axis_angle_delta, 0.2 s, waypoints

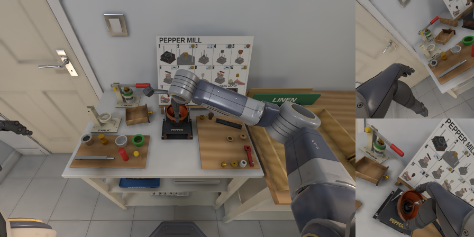R 546 5 131, -1 0 -100, 100 2 -1, 86, tips 15 -2 125, 23 100 126, 6 98 125, -10 43 56, -22 41 51. L 328 479 197, 0 0 -100, -100 0 0, 96, tips 15 12 123, 21 -106 124, 4 -106 125, -13 -107 122, -28 -104 102. Base. Head 0 49. Camera 111 2 579, 66 0 -75, 0 -100 0

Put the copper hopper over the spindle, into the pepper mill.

right position: 0.0 0.0 -0.3; rotation: 0.63 0.75 -0.21 0.2; gripper: 7.1; thumb: 0.0 1.4 0.1; index: 0.0 -0.6 0.2; middle: 0.0 -0.9 0.0; ring: 0.0 0.0 0.0; little: 0.1 -0.1 0.1
left position: 0.0 0.0 0.0; rotation: 0.71 -0.70 -0.03 0.1
head: 0.2 0.0
